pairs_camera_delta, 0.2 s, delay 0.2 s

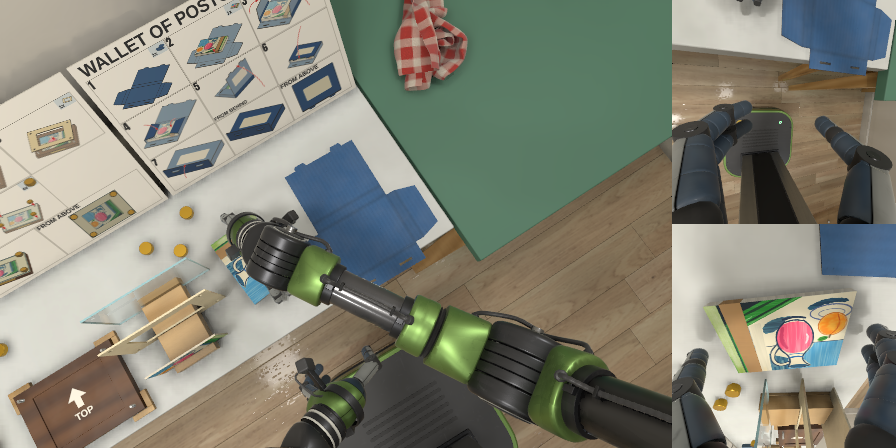R -151 60 925, -12 30 95, 62 77 -16, 126, tips 0 -91 135, 12 90 137, -12 89 137. L 13 231 822, 11 -22 97, 84 -49 -21, 69, tips 0 44 146, 12 -43 147, -12 -43 147. Base. Camera 944, 0 -19 -98

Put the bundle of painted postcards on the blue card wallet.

R: position x=-2 y=+4 z=+10 rotation rx=+0.0 ry=+0.0 rz=-0.5 grip=-3 thumb thumb_x=+0 thumb_y=+21 thumb_z=+11 index index_x=+0 index_y=-19 index_z=+10 middle middle_x=+0 middle_y=-21 middle_z=+10 | L: position x=+0 y=+0 z=+0 rotation rx=+0.0 ry=-0.1 rz=+0.0 grip=+1 thumb thumb_x=+0 thumb_y=+1 thumb_z=+0 index index_x=+0 index_y=+0 index_z=+0 middle middle_x=+0 middle_y=+0 middle_z=+0 | base forward=+0 left=+0 turn_left=+0.0
